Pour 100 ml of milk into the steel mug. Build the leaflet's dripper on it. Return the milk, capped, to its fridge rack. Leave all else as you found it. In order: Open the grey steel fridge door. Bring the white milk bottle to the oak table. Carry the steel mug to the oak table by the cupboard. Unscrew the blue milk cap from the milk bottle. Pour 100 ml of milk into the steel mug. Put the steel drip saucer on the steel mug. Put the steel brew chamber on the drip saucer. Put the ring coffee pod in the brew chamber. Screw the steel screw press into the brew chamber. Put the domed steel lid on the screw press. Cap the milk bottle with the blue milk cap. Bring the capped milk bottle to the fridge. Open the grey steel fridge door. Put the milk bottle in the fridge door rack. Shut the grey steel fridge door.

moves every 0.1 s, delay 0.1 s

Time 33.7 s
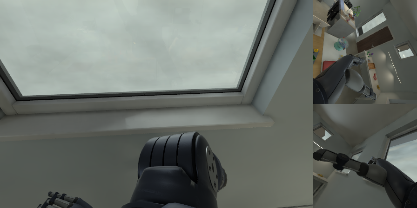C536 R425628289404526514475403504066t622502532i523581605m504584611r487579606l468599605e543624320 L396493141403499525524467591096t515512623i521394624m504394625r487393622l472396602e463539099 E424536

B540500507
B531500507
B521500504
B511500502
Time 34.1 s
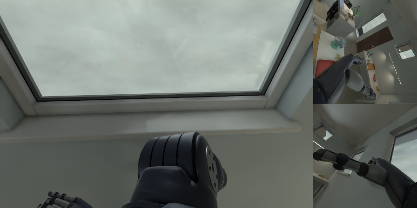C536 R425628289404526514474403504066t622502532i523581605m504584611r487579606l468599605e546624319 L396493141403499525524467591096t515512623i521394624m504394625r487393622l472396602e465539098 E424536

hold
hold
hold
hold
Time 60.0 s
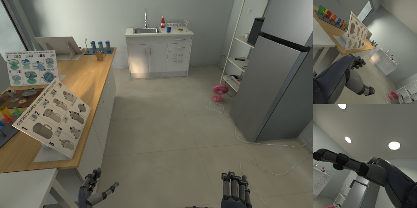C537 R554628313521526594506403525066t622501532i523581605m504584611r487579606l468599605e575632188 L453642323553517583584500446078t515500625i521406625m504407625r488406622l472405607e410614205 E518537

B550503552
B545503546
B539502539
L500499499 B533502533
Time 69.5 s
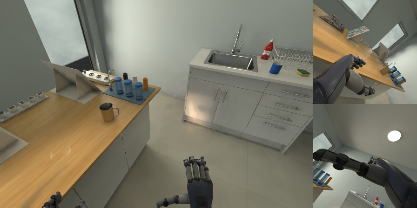C537 R527628325491526596498403526066t622501532i523581605m504584611r487579606l468599605e585632213 L427642304524517595597500475078t515500625i521406625m504407625r488406622l472405607e422614179 E500537

B503500497
B506500492
R500500502 B509500487
B512500481
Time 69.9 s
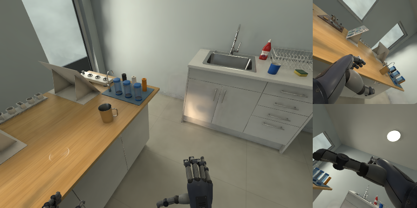C537 R527628326491525596498403525066t622501532i523581605m504584611r487579606l468599605e585632214 L427642305524517595597500475078t515500625i521406625m504407625r488406622l472405607e422614181 E500537

B514500475
L501500500 B517500470
B520499466
B523499461
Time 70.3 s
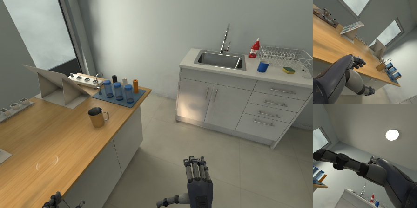C537 R527628326491525596498403525066t622501532i523581605m504584611r487579606l468599605e585632214 L427642305524517595597500475078t515500625i521406625m504407625r488406622l472405607e422614182 E500537

R501501501 B525499457
L501500502 B528499453
L501500501 B530498448
B532498444
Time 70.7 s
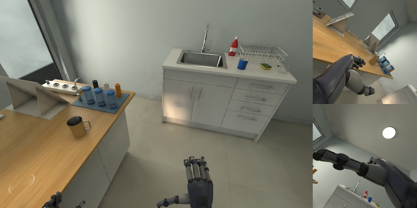C537 R527628326491526596498403525066t622501532i523581605m504584611r487579606l468599605e585632214 L427642305524517595597500475078t515500625i521406625m504407625r488406622l472405607e422614183 E500537

B535498442
B537497439
B539497435
B541497433
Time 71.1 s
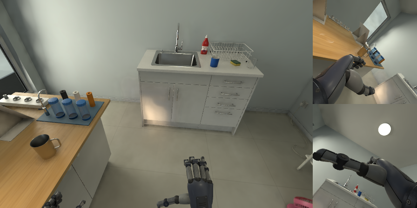C537 R527628326491526596498403525066t622501532i523581605m504584611r487579606l468599605e585632214 L428642305524517595597500475078t515500625i521406625m504407625r488406622l472405607e422614183 E500537

B543497431
B544496428
B546496426
B548496425
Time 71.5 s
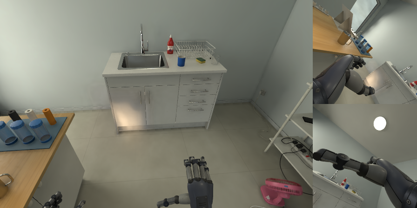C537 R527628326491526596498403525066t622501532i523581605m504584611r487579606l468599605e585632214 L428642305524517595597500475078t515500625i521406625m504407625r488406622l472405607e422614184 E500537

L501500501 B549496424
B550495421
B551495419
R502500500 B552495419
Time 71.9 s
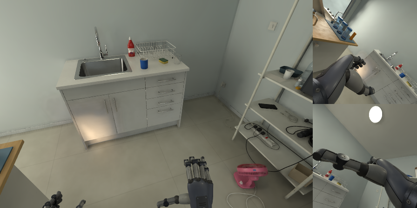C537 R527628326491526596498403526066t622501532i523581605m504584611r487579606l468599605e586632214 L428642305524517595597500475078t515500625i521406625m504407625r488406622l472405607e422615185 E500537

B553495419
B554495417
B554495415
B554495414
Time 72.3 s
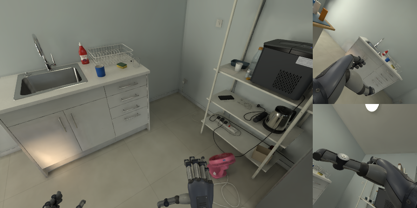C537 R527628326491526596498403526066t622501532i523581605m504584611r487579606l468599605e586632214 L428642305524517595597500475078t515500625i521406625m504407625r488406622l472405607e422615185 E500537

B555495414
B555495414
B555495414
B555495414
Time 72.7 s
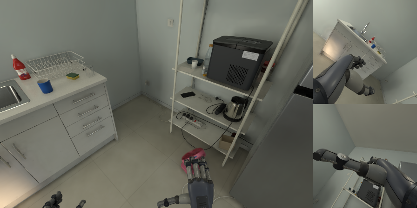C537 R527628326491526596498403526066t622501532i523581605m504584611r487579606l468599605e586631214 L428642305524517595597500475078t515500625i521406625m504407625r488406622l472405607e422615185 E500537

B554495414
B553495414
B553495416
B553495418
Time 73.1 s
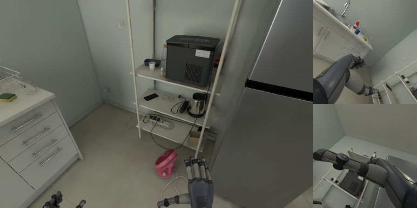C537 R527628326491526596498403526066t622501532i523581605m504584611r487579606l468599605e586631214 L428642305524517595597500475078t515500625i521406625m504407625r488406622l472405607e422615185 E500537

B552495420
B551495422
B549495424
B548496427
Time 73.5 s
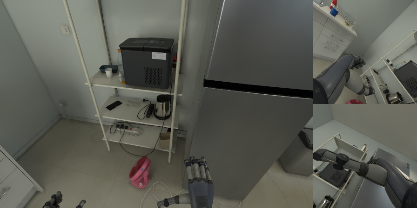C537 R527628326491526596498403526066t622501532i523581605m504584611r487579606l468599605e586631213 L428642305524517595597500475078t515500625i521406625m504407625r488406622l472405607e422615184 E500537

B547496431
B545496433
R500500500 B543496434
B542497439
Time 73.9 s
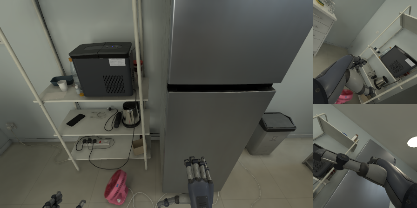C537 R527628326491526596498403526066t622501532i523581605m504584611r487579606l468599605e586631213 L428642305524517595597500475078t515500625i521406625m504407625r488406622l472405607e422615184 E500537

B540497443
B538498445
B536498448
B534498451
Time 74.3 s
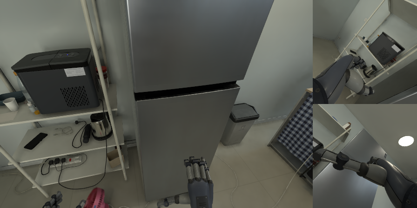C537 R527628326491526596498403526066t622501532i523581605m504584611r487579606l468599605e585632213 L428642305524517595597500475078t515500625i521406625m504407625r488406622l472405607e422615183 E500537

B531498454
L500499499 B529499459
B527499464
B524499467
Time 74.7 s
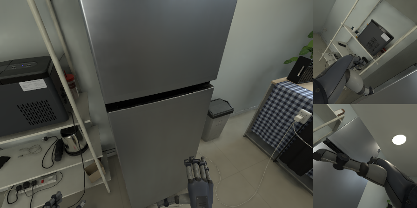C537 R527628326491526596498403526066t622501532i523581605m504584611r487579606l468599605e585632213 L427642305524517595597500475078t515500625i521406625m504407625r488406622l472405607e422614182 E500537

R499500500 L500500499 B522499469
B519499473
L500500499 B517500477
B514500480
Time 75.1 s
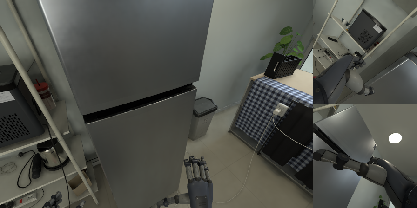C537 R527628326491526596498403526066t622501532i523581605m504584611r487579606l468599605e585632213 L427642305524517595597500475078t515500625i521406625m504407625r488406622l472405607e422614180 E500537

B512500483
L499500499 B509500486
B506500490
B503500493
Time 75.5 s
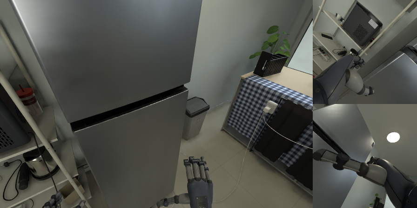C537 R527628326491526596498403526066t622501532i523581605m504584611r487579606l468599605e585632213 L427642305524517595597500475078t515500625i521406625m504407625r488406622l472405607e422614179 E500537

hold
hold
hold
hold
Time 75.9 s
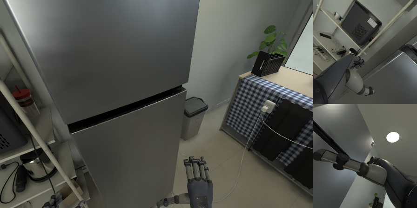C537 R527628326491526596498403525066t622501532i523581605m504584611r487579606l468599605e585632214 L427642305524517595597500475078t515500625i521406625m504407625r488406622l472405607e422614179 E500537

hold
hold
hold
hold
